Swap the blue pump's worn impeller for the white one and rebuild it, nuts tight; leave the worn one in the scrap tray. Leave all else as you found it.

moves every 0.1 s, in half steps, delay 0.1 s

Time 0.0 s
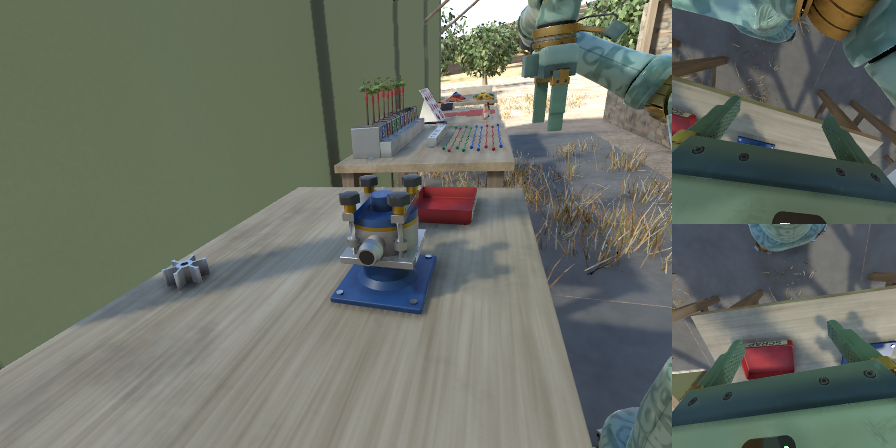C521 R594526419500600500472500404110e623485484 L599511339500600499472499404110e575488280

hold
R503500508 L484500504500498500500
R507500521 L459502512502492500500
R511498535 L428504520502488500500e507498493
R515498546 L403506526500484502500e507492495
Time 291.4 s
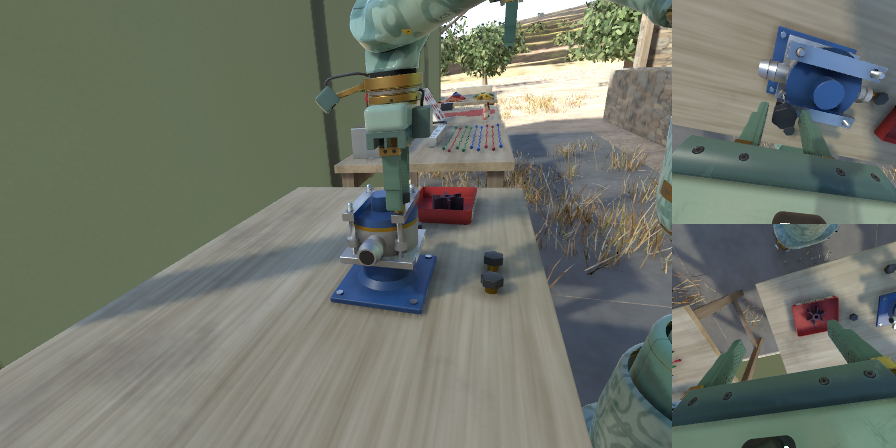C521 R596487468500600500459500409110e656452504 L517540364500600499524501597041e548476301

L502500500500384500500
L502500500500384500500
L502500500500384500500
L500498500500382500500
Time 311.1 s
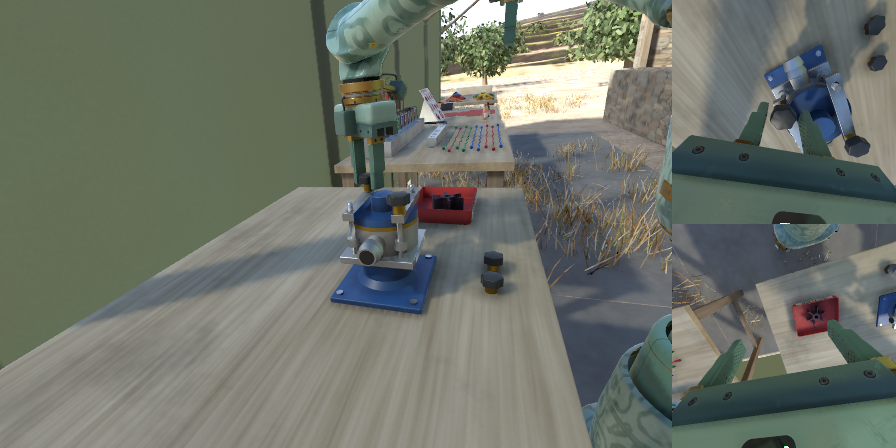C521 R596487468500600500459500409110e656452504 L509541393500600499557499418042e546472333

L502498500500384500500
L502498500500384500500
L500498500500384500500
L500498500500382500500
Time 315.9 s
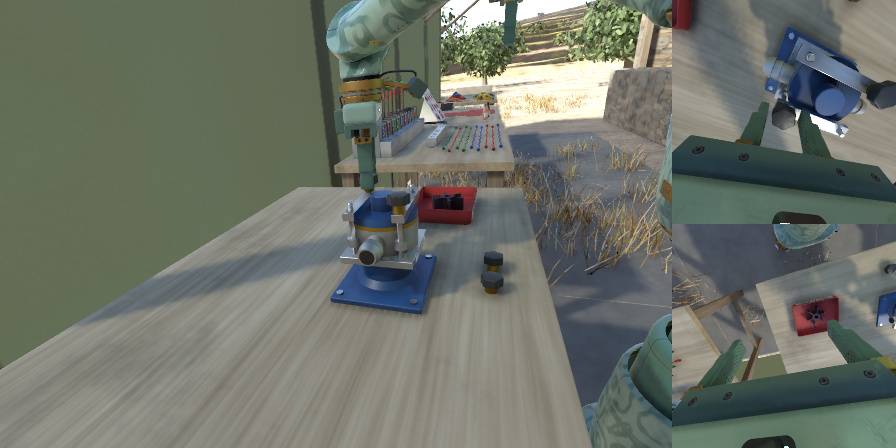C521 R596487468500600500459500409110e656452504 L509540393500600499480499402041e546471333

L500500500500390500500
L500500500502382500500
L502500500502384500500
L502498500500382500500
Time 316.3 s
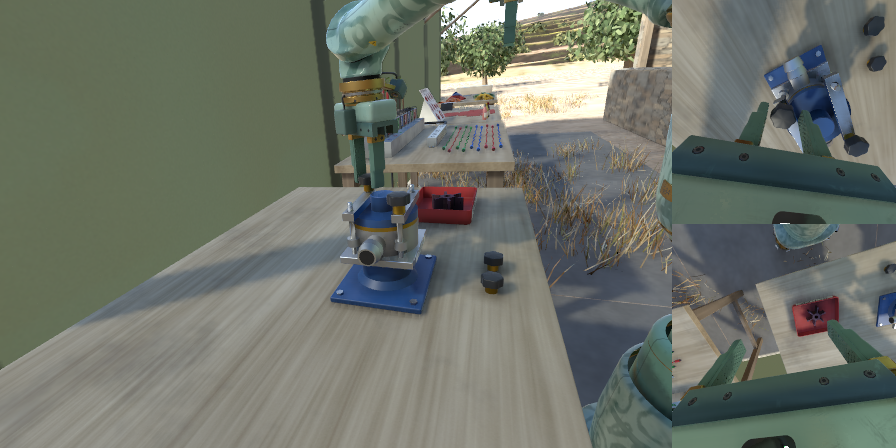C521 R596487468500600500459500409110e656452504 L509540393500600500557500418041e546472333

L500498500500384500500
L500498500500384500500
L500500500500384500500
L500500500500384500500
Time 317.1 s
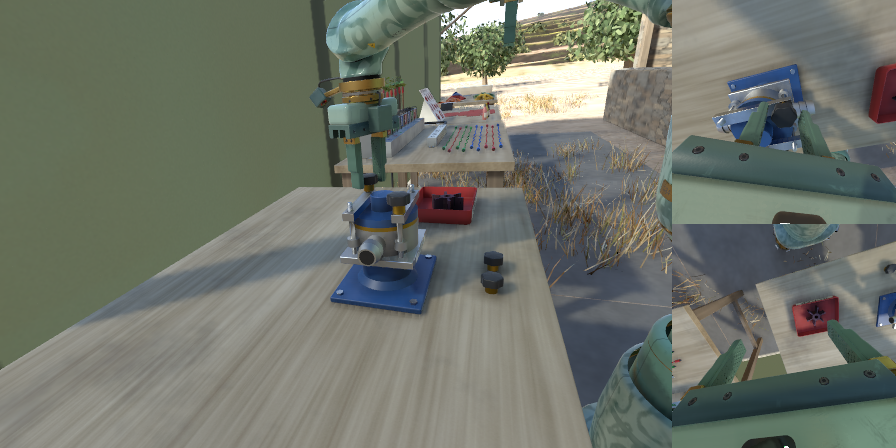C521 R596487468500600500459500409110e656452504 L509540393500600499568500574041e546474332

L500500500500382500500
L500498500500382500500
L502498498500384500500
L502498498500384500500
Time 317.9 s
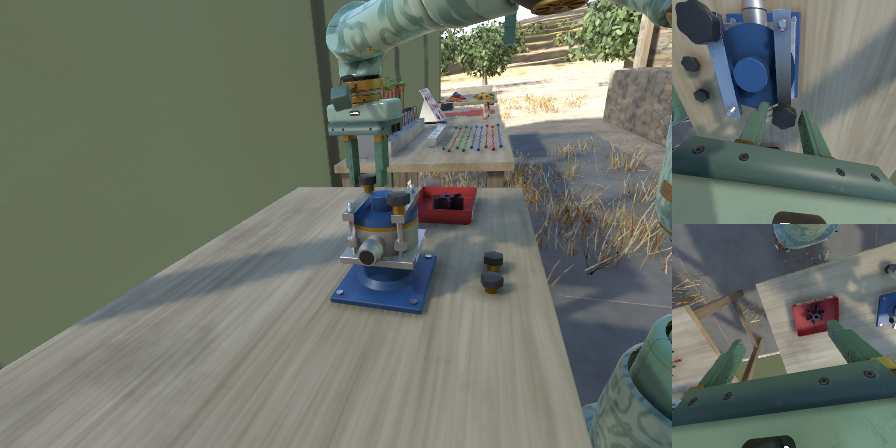C521 R596487468500600500459500409110e656452504 L509540393500600499413500549041e545479331

L500498500500384500500
L500498500500382500500
L502500500500382500500
L502500498500392500500
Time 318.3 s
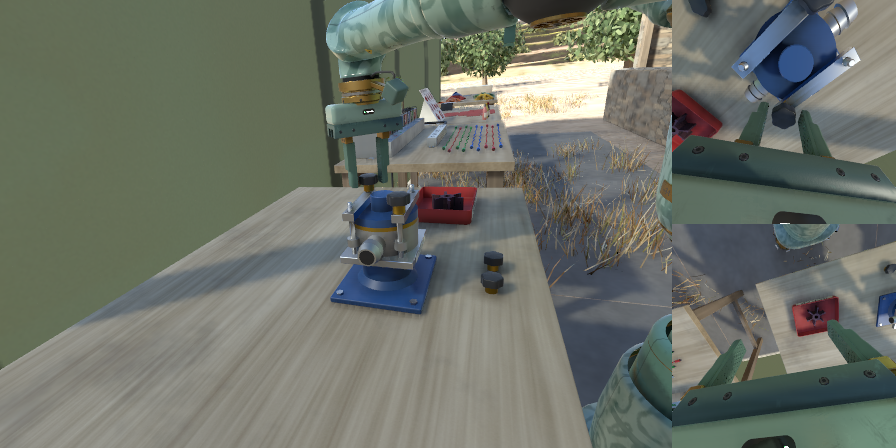C521 R596487468500600500459500409110e656452504 L509540393500600499407499463041e545482331

L500498498500434500500
L502500500
hold
L500498500502500500500
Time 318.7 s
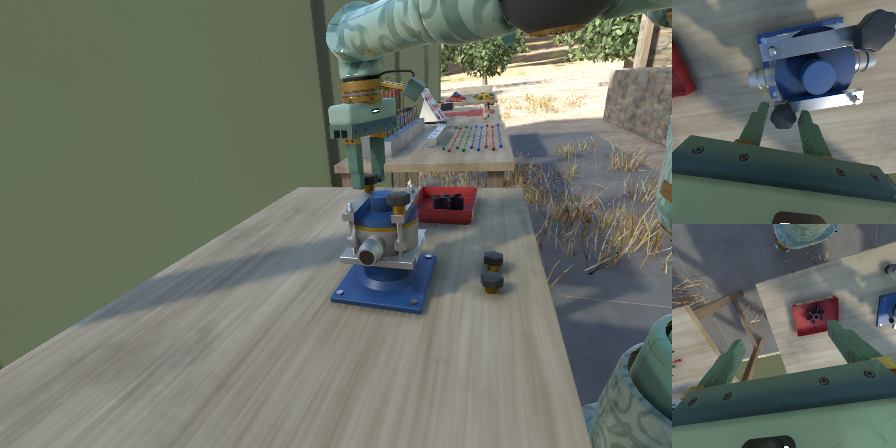C521 R596487468500600500459500409110e656452504 L509540393500600499430499429041e545484331

L500498500
L502500500500500500500
L502498500500508500460
L500498500500550500500
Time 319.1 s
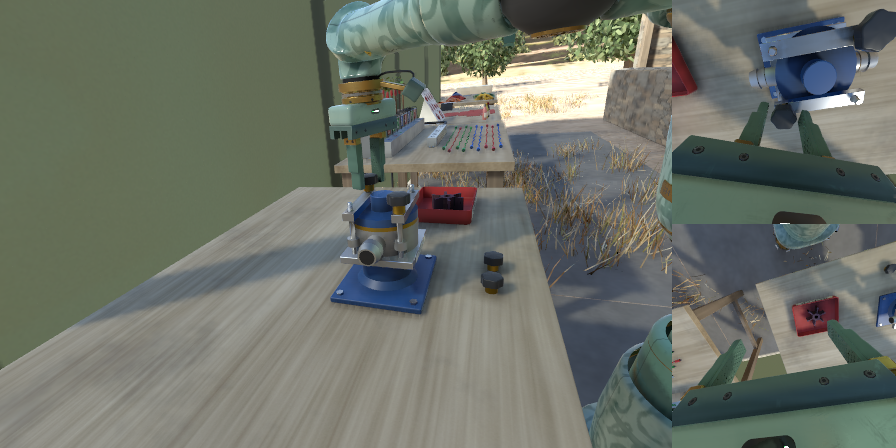C521 R596487468500600500459500409110e656452504 L509540393500600499429500429041e545484331

L500498498500594500500
L502498498500614500500
L502498500500618502500
L502498500500616502500
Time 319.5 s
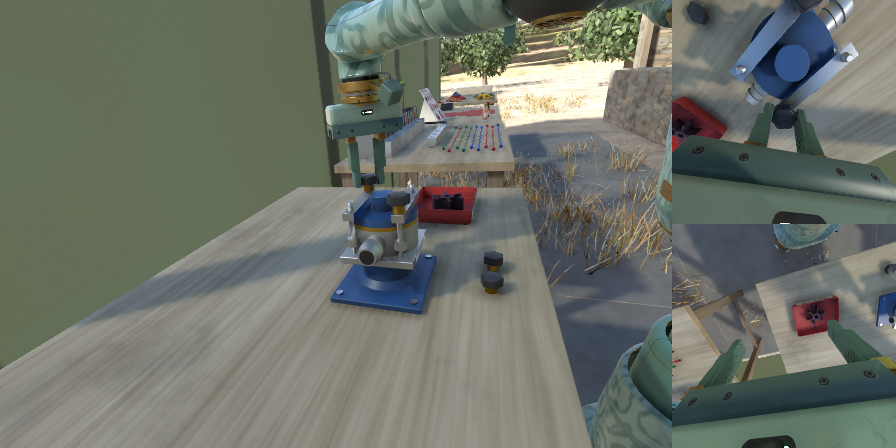C521 R596487468500600500459500409110e656452504 L509540393500600499400500491029e545482331

L502498500500618502500
L502498500500618502500
L502498500500616502500
L502498500500616502500
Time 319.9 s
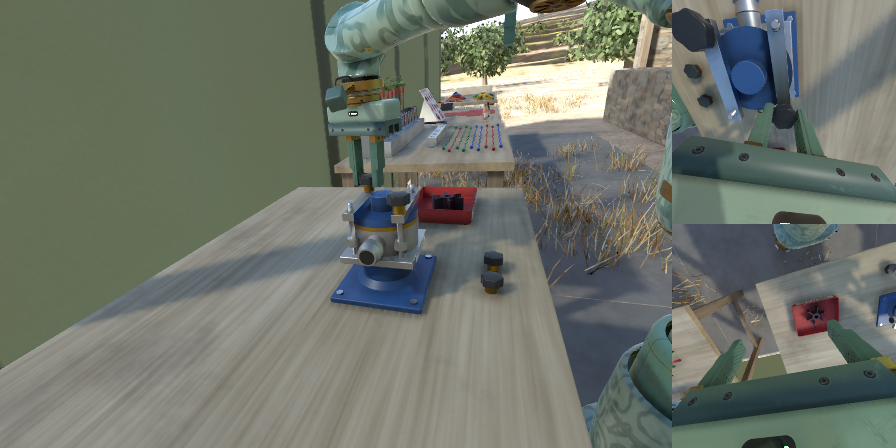C521 R596487468500600500459500409110e656452504 L509540393501600499431501573029e545479332

L502498500502618502500
L502498500502616502500
L504498499502616500500
L504498499502618500500
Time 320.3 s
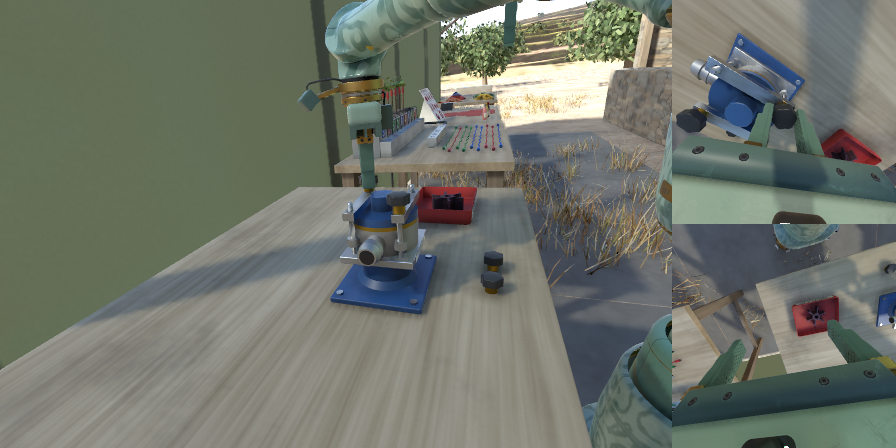C521 R596487468500600500459500409110e656452504 L508540393500600498514501599029e545476332

L504498497502616500500
L504498497502618500500
L504498497502618500500
L504498497502618500500
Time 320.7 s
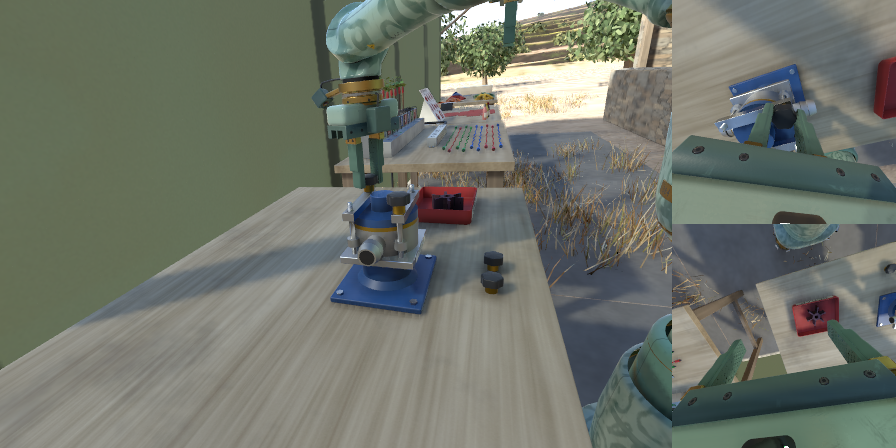C521 R596487468500600500459500409110e656452504 L509540393500600499586501551029e546474332

L504498497502616500500
L504498497500616500500
L502498498500616500500
L502498498500618500500
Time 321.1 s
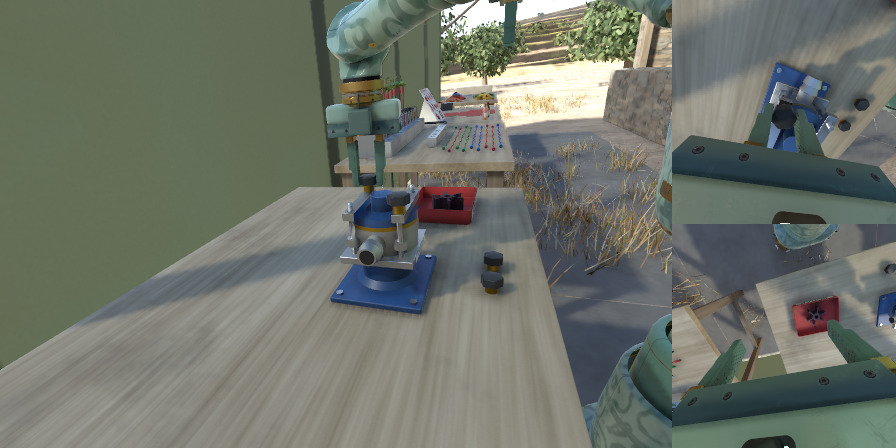C521 R596487468500600500459500409110e656452504 L509540393500600499594500465029e546473332

L502498498500618500500
L502498498500616500500
L502498498500616500500
L502498498500618500500
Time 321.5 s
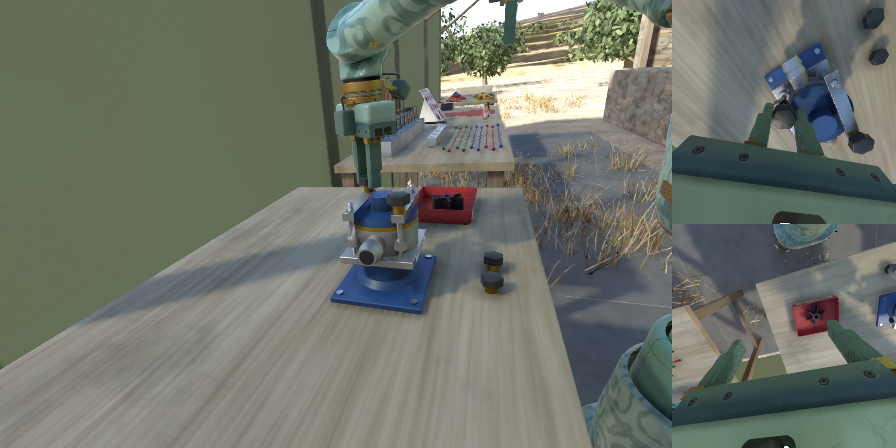C521 R596487468500600500459500409110e656452504 L509540393500600499531499405029e546472333

L502498498500602500512
L502498498500518500500
L502498498500428500500
L502500500500390500500
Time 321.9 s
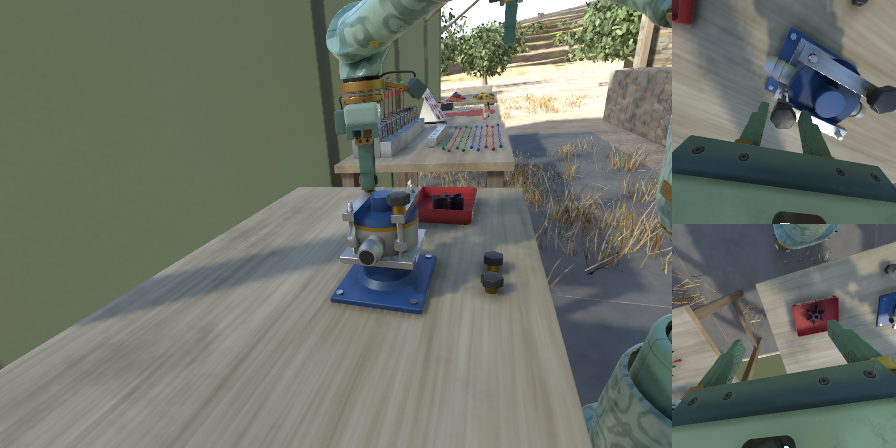C521 R596487468500600500459500409110e656452504 L509540393500600499494499400041e546471333

L500500500500382500500
L500498500500382500500
L500498500500384500500
L502500500500384500500
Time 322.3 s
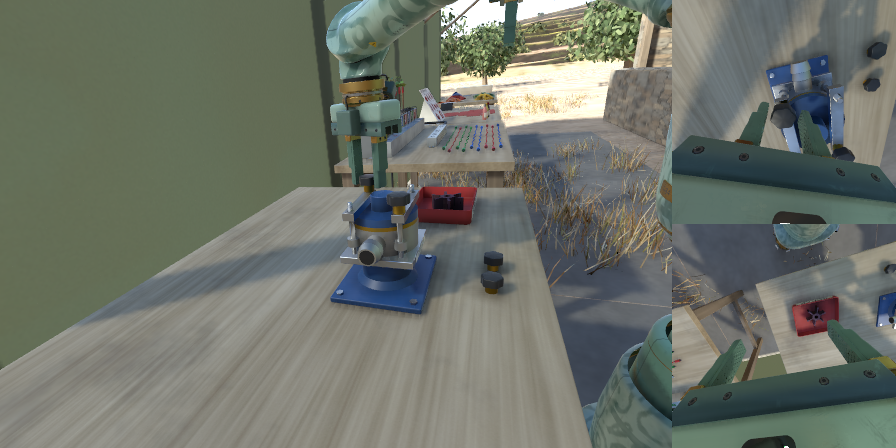C521 R596487468500600500459500409110e656452504 L509540393500600499574499433041e546472333

L502500500500384500500
L500498500500382500500
L500498498500382500500
L502500500500384500500
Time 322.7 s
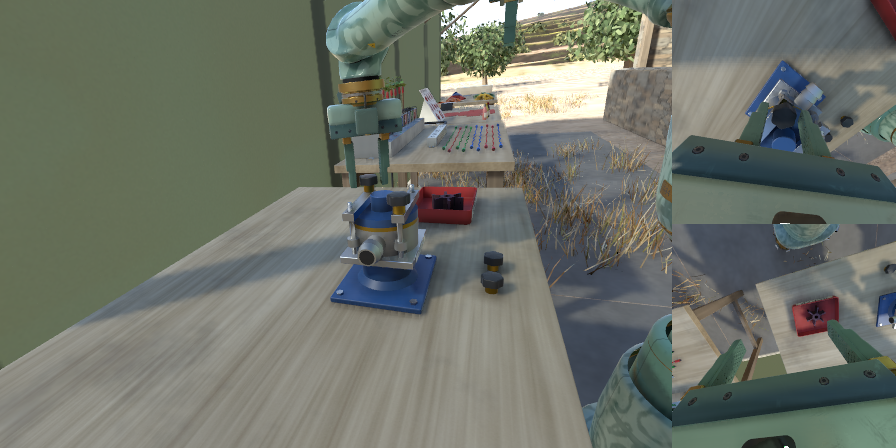C521 R596487468500600500459500409110e656452504 L509540393500600499599500516041e546473333

L502500500500384500500
L500498500500382500500
L500498500500384500500
L502500498500384500500
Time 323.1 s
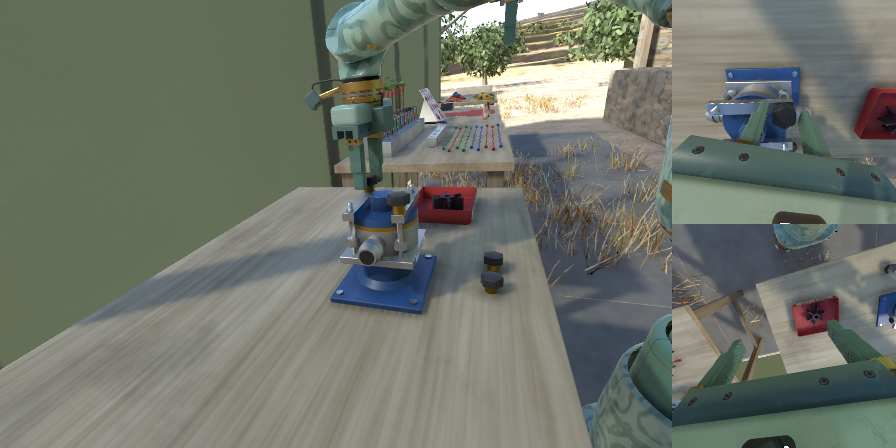C521 R596487468500600500459500409110e656452504 L509540393500600499549500587041e546475332

L502500498500382500500
L500498500500382500500
L500498500500382500500e498516498
L502498500500384500500
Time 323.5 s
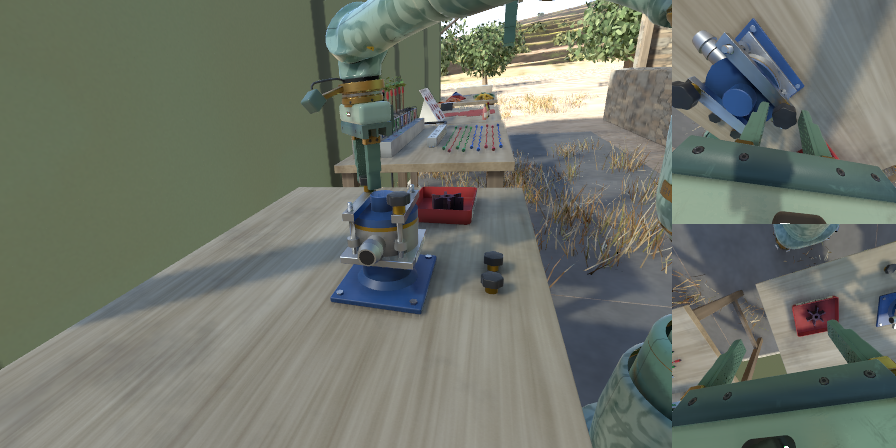C521 R596487468500600500459500409110e656452504 L509540393500600500463501593041e545477332

L502500500500384500500
L500498500500384500500
L500500500500382500500
L502500500500382498500
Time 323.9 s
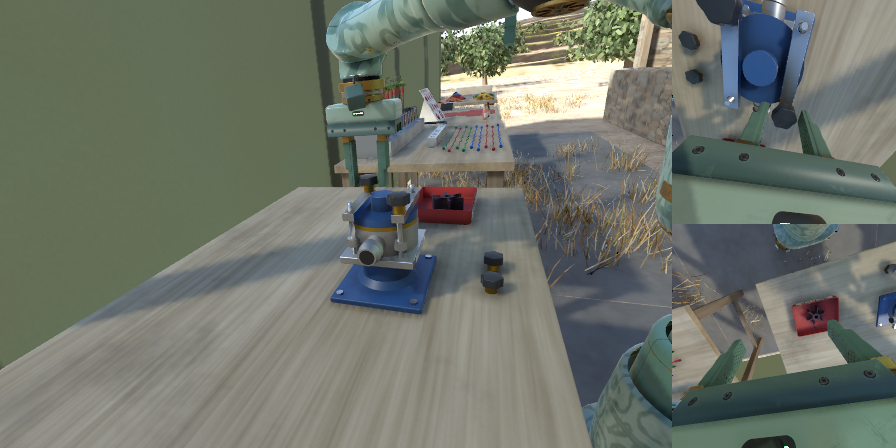C521 R596487468500600500459500409110e656452504 L509540393500600500404500529041e545480331

L502500498500384498500
L502500498500384500500
L500498500500400500460
L500498500500482500500
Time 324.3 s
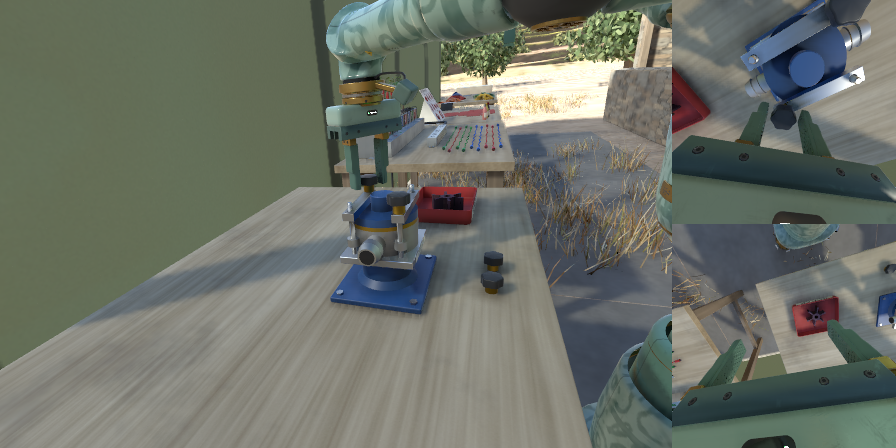C521 R596487468500600500459500409110e656452504 L509540393500600499416500445041e545482331

L502500500500570500500
L500500500500610500500
L500500500500618502500
L502500500500618502500
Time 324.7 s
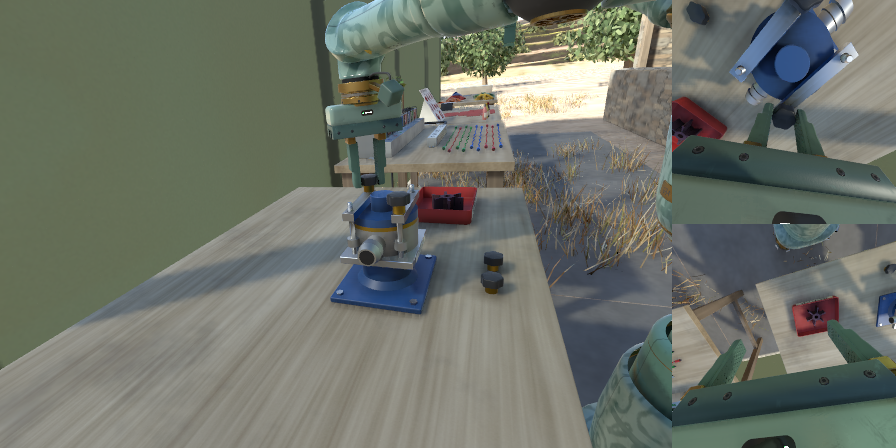C521 R597487467500600500459500409110e656452504 L509540393501600499400500492029e545481331

L502500500500618502500
L502500500500616502500
L502500500500616502500
L502500500500618502500
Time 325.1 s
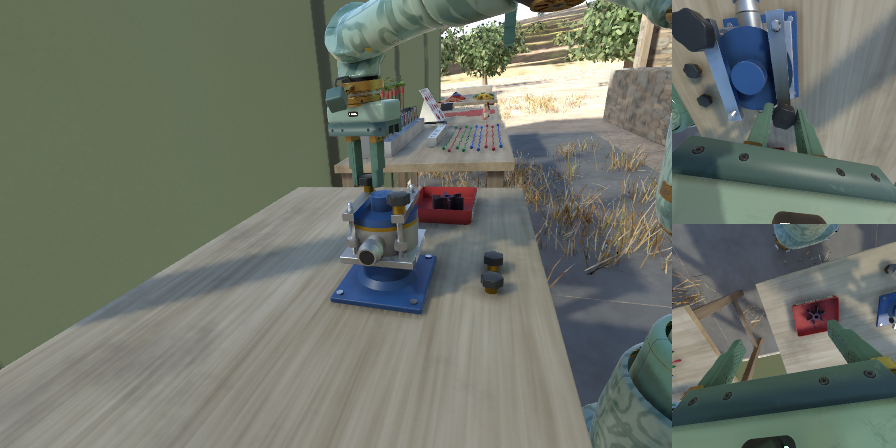C521 R596487468500600500459500409110e656452504 L508540393501600499431501572029e545479332

L504500499500618502500
L504500499502616502500
L504500499502616500500
L504500499500618500500
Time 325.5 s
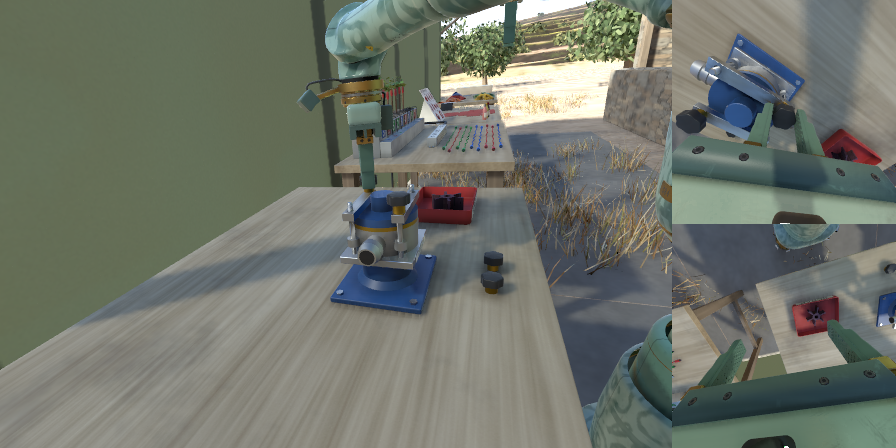C521 R596487468500600500459500409110e656452504 L508540393500600499513501599029e545476332

L504500497502618500500
L504500497502616500500
L504500497500618500500
L504500497500618500500
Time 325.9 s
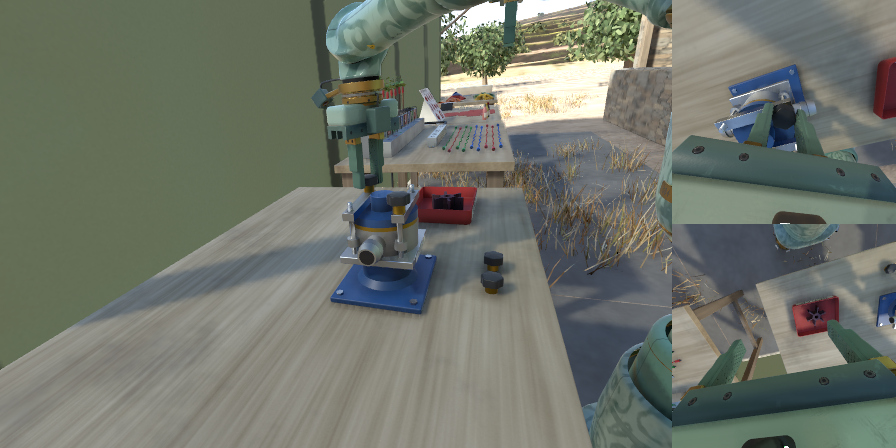C521 R596487468500600500459500409110e656452504 L509540393500600499586501551029e546474332

L504500497500616500500
L504500497500616500500
L503500495500618500500
L501500496500618500500
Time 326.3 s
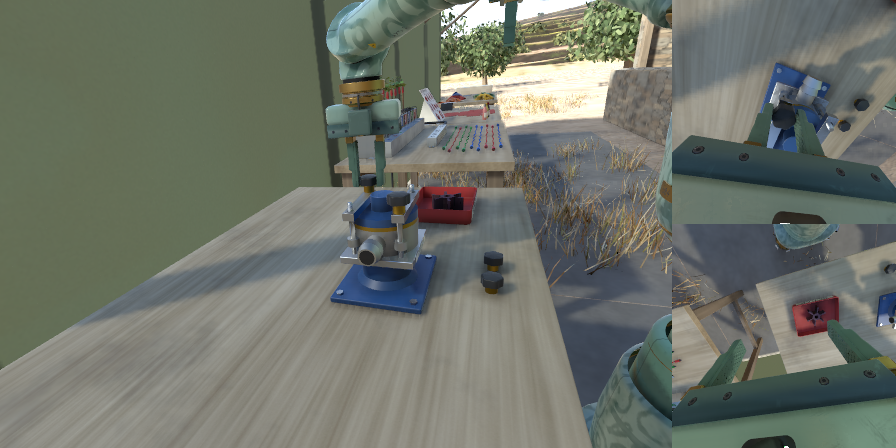C521 R596487468500600500459500409110e656452504 L509540393500600499594500465029e546473333

L501500496500616500500
L502500498500616500500
L502500498500618500500
L502500498500618500500
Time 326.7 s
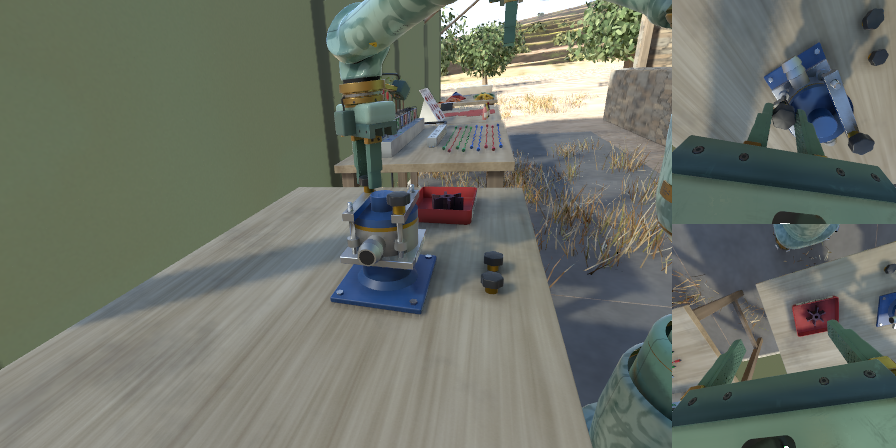C521 R596487468500600500459500409110e656452504 L509540393500600499531499405029e546472333

L502500498500608500500
L502500498500568500500
hold
L502500498500504500500
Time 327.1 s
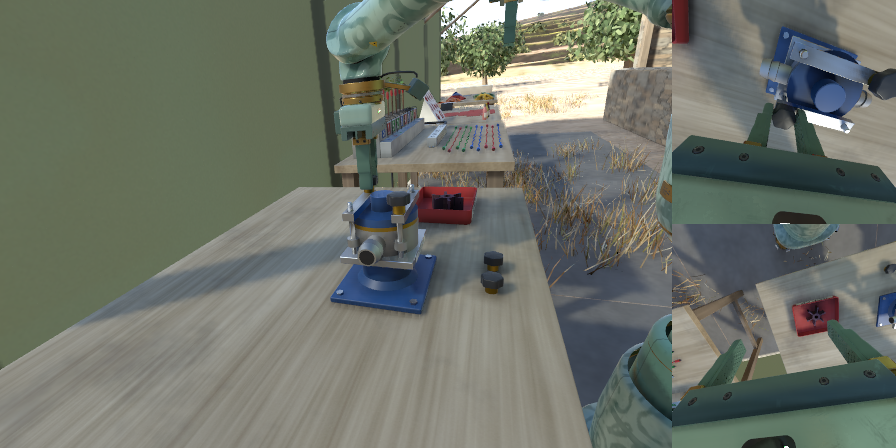C521 R596487468500600500459500409110e656452504 L509541393500600499469499405029e546471333

hold
hold
L502500498500498500513
hold
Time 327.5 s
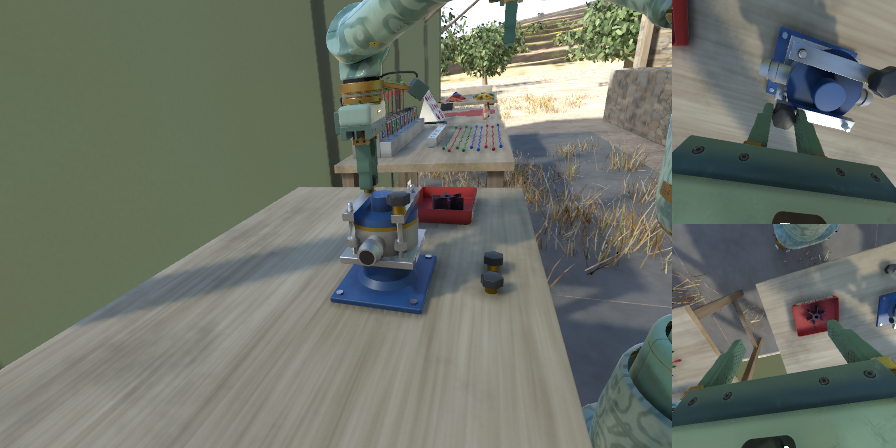C521 R596487468500600500459500409110e656452504 L509541393500600499468499405030e546471333

hold
L500498500
L500494500500496500500
L500476500500468500500
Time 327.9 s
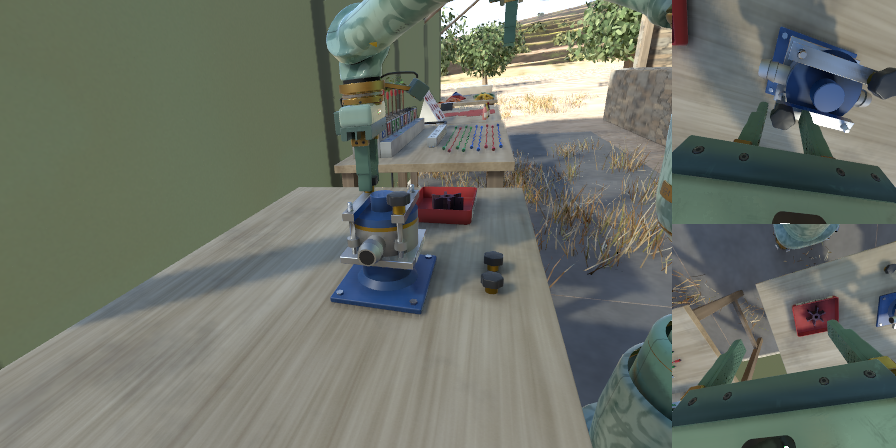C521 R596487468500600500459500409110e656452504 L509540392500600499470499405042e546471333

L502452500500436500500
L512434498500414500500
L527428494500404500500
L559452485500400500500
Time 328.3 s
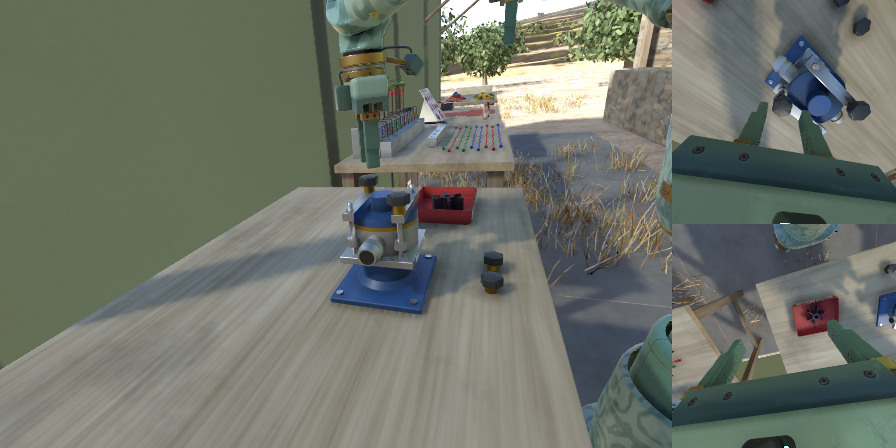C521 R596487468500600500459500409110e656452504 L511530392500600499520499402042e547466332

L587482475500398500500
L603498471500396500500
L607498470500396498500
L607500470500396498500
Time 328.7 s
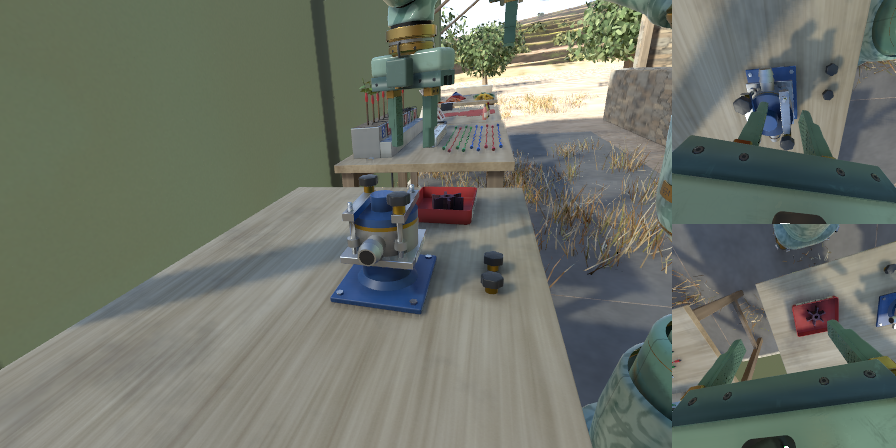C521 R596487467500600500459500409110e656452504 L530525387499600499583500445042e548461320

L605502473500396498500
L599508474500398498500
L588520477500398498503
L555554486500396498500
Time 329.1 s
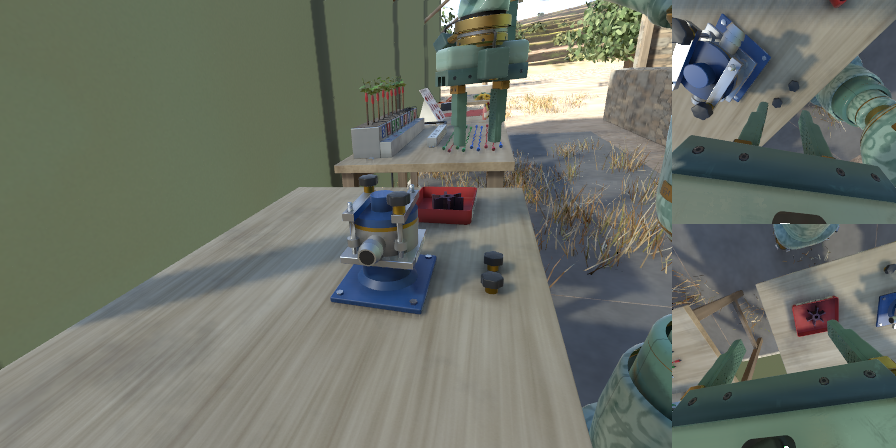C521 R597487468500600500459500409110e656452504 L552526382499600499598501520042e548462311

L521588493500396498500
L506606497500396498500
L502606500500398500500
L502606500500398500500
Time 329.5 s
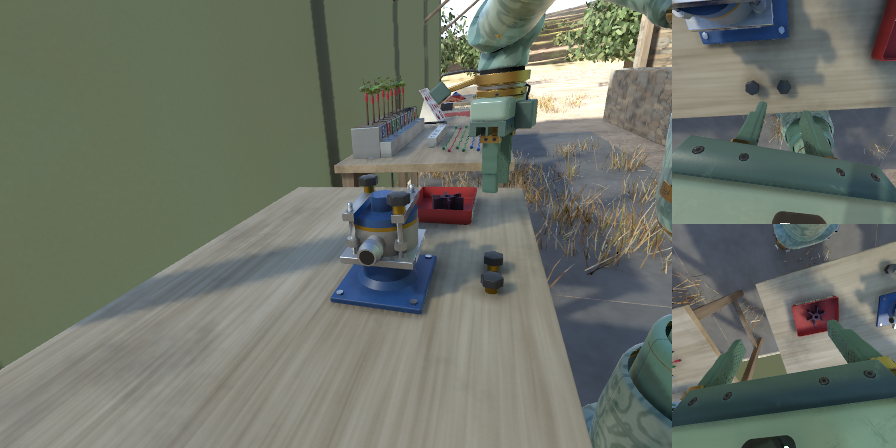C521 R596487468500600500459500409110e656452504 L556546380500600499554501584045e546475311

L502600498502402500500
L500580498502422502500
L500554498500446502500
L502526500500472500500
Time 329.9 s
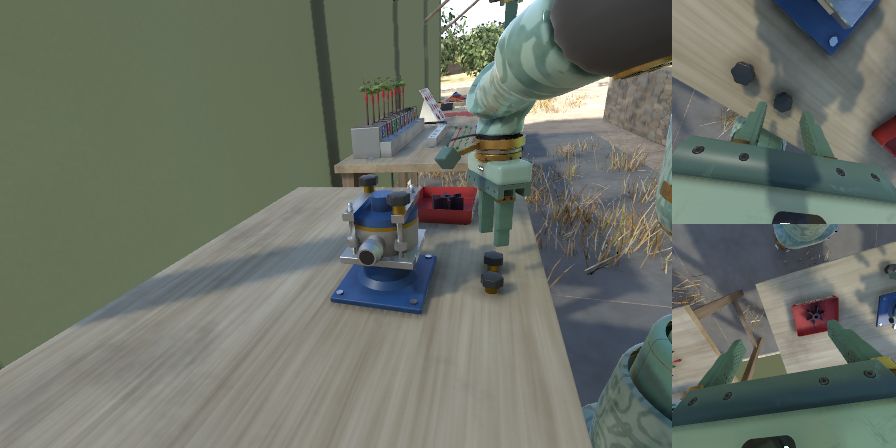C521 R596487467500600500459500409110e656452504 L556565380500600499492501600045e546492311

hold
L500500500
hold
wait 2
L504512497500506500500
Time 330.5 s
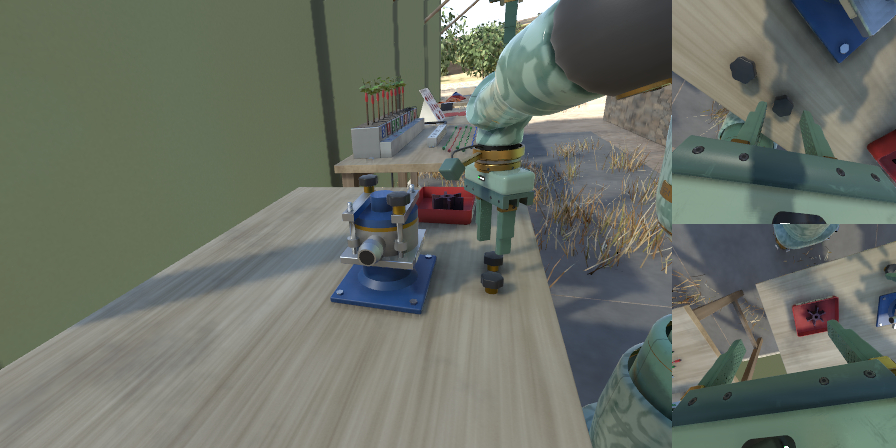C521 R596487468500600500459500409110e656452504 L556568380500600499485501599045e546495311

L503526495500512500500
L502534498
L502532500
L502522500
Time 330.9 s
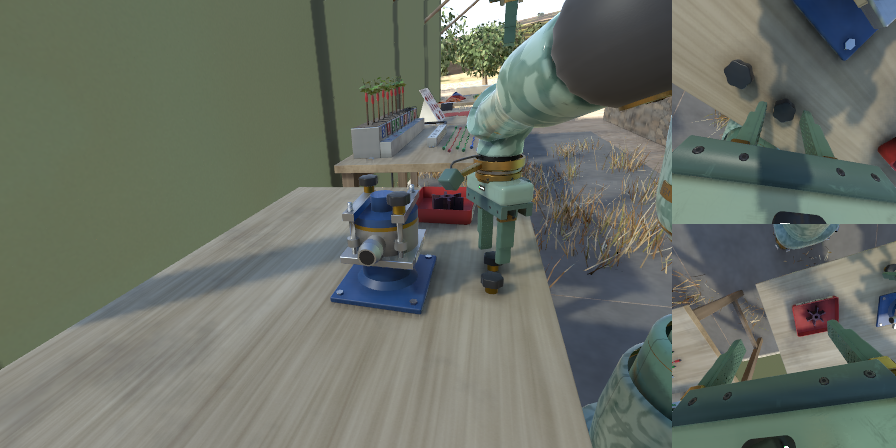C521 R596487468500600500459500409110e656452504 L557573380500600499490501600045e547497312

L500508500500500502460
L502502500500500500460
L502500500500500500463
hold
